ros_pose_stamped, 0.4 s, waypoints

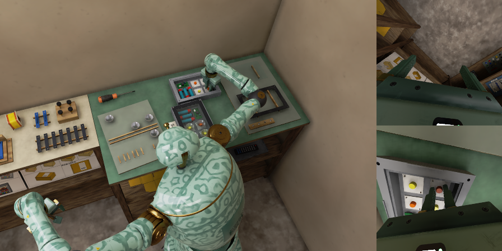R 398 -568 825, 1 0 -100, -98 22 -1, 20. L 525 440 880, 0 -1 -100, -1 100 -1, 110. Base. Camera -64 423 2138, 27 -46 -85, -82 -57 5
right_pose: {position: {x: 0.3981, y: -0.5685, z: 0.8250}, orientation: {x: -0.624, y: 0.781, z: -0.003, w: 0.002}}
right_gripper: {position: 0.0198}
left_pose: {position: {x: 0.5249, y: 0.4397, z: 0.8800}, orientation: {x: 0.004, y: -1.000, z: 0.005, w: 0.002}}
left_gripper: {position: 0.1100}
base: {forward: 0.0000, left: 0.0000, turn_left: 0.000}

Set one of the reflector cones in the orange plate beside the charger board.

right_pose: {position: {x: 0.4065, y: -0.5604, z: 0.8648}, orientation: {x: -0.621, y: 0.784, z: -0.003, w: 0.002}}
right_gripper: {position: 0.0537}
left_pose: {position: {x: 0.5252, y: 0.4397, z: 0.8798}, orientation: {x: 0.004, y: -1.000, z: 0.005, w: 0.003}}
base: {forward: -0.0001, left: 0.0000, turn_left: 0.000}
